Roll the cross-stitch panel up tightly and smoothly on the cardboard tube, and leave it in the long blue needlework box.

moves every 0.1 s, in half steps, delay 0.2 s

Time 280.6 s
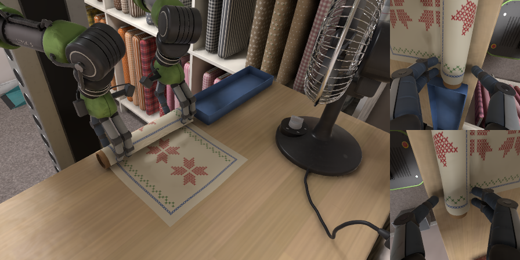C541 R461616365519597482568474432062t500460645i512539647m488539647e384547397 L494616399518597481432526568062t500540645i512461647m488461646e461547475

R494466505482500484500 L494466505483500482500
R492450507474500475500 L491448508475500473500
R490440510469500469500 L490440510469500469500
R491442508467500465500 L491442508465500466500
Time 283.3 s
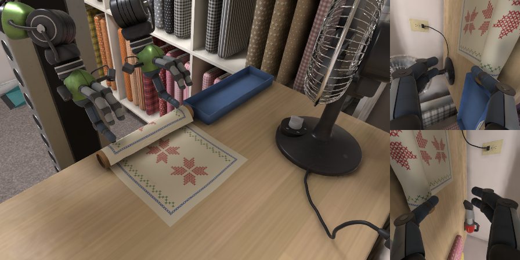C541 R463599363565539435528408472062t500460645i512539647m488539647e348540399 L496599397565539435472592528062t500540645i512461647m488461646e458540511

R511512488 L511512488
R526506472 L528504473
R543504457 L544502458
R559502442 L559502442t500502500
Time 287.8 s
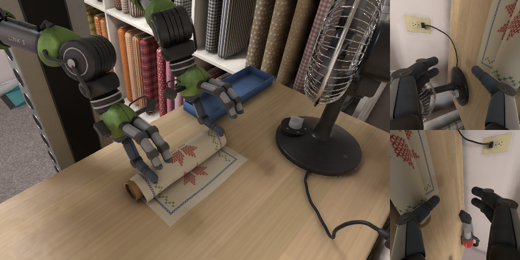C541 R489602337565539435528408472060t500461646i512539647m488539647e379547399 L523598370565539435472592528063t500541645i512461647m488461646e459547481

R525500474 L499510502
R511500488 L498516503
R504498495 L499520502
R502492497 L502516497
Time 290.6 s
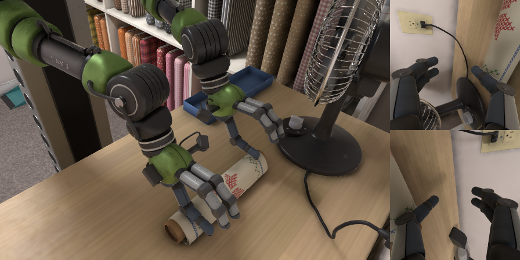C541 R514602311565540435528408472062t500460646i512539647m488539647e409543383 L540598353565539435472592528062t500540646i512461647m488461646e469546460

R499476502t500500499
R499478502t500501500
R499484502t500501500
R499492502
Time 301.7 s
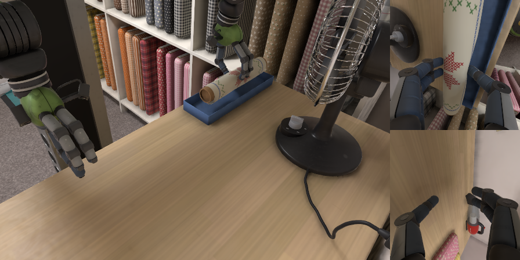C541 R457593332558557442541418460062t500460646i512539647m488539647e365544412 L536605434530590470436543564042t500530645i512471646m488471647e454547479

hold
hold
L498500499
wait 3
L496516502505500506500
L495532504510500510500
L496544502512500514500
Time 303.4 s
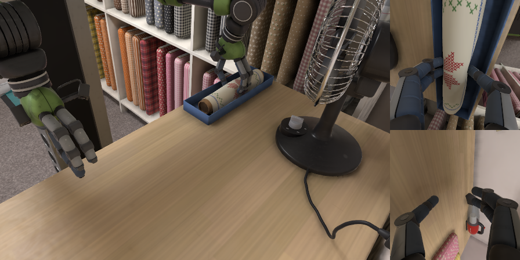C541 R457593332558557442541418460062t500460646i512539647m488539647e365544412 L536615433520596480432528567042t500530645i512471646m488471647e462547475

hold
Lt500493499i500506499m500506499
L497502500t500499500i500499500m500500499
Lt500504501i500496500m500495500
Lt500505501i500495500m500495500
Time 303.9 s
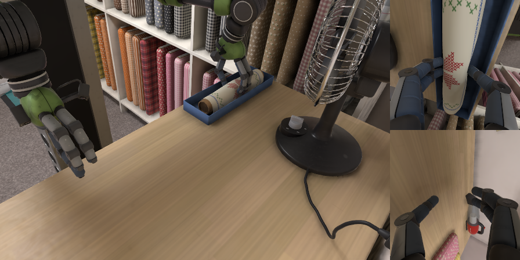C541 R457593332558557442541418460062t500460646i512539647m488539647e365544412 L536615433520596481432527568042t500530645i512471646m488471647e463547475

Lt500505500m500495500
Lt500505500m500498500
hold
Lt500504500
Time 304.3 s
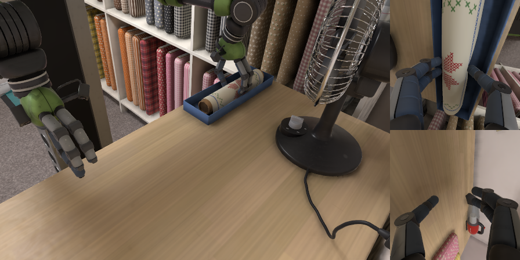C541 R457593332558557442541418460062t500460646i512539647m488539647e365544412 L536615433519596481431527568050t500533646i512467646m488467647e463547474

L499500502
L499498502498500499500
L496486505494500495500
L492472507490500490500
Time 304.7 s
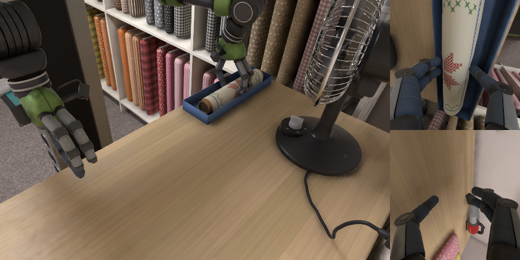C541 R457593332558557442541418460062t500460646i512539647m488539647e365544412 L536615433519596481431527568053t500536645i512466646m488466647e463547474

L489456512487500488500t500500501
L488446513486500485500t500498500
L484428515483500482500
L484410515478500479500
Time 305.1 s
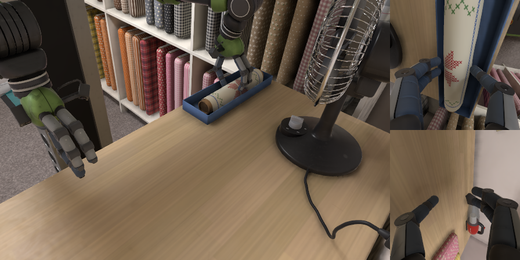C541 R457593332558557442541418460062t500460646i512539647m488539647e365544412 L536613434522595478432531567055t500538645i512466646m488466647e459547477

L482396517473500472500t500499500
L481390518470500470500
L482400517472500471500
L485418514477500475500
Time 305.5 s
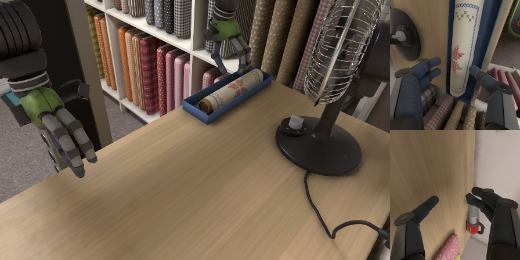C541 R457593332558557442541418460062t500460646i512539647m488539647e365544412 L534602436531590469436544563053t500536645i512466646m488466647e449546481

L490448510485500484500
L494472505492500491500
hold
hold
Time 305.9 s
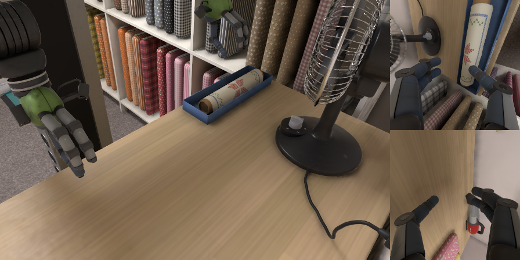C541 R457593332558557442541418460062t500460646i512539647m488539647e365544412 L532585438545578456444563555052t500535646i512466646m488466647e438544485

hold
hold
L499500502
hold
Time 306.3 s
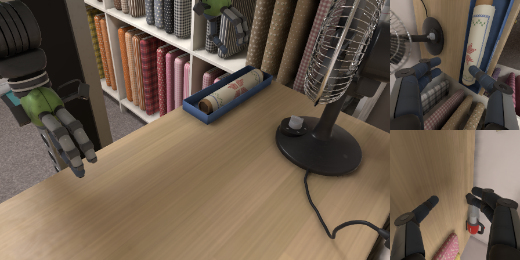C541 R457593332558557442541418460062t500460646i512539647m488539647e365544412 L531584438546577455445564554052t500535646i512466646m488466647e436543485

hold
hold
hold
hold
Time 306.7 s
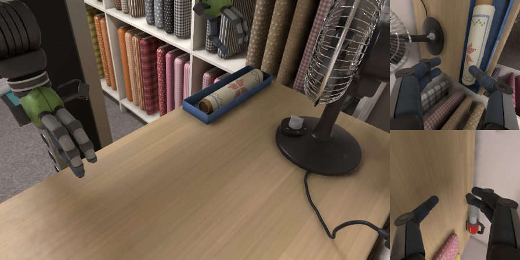C541 R457593332558557442541418460062t500460646i512539647m488539647e365544412 L531584438546577455445564554052t500535646i512466646m488466647e436543485

hold
hold
hold
hold
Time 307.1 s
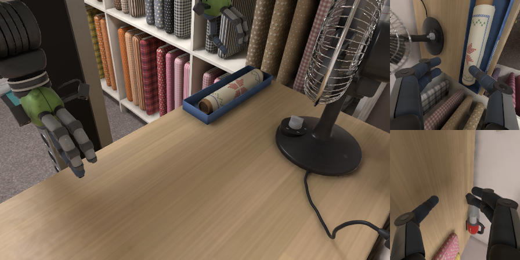C541 R457593332558557442541418460062t500460646i512539647m488539647e365544412 L531584438546577455445564554052t500535646i512466646m488466647e436543485

done
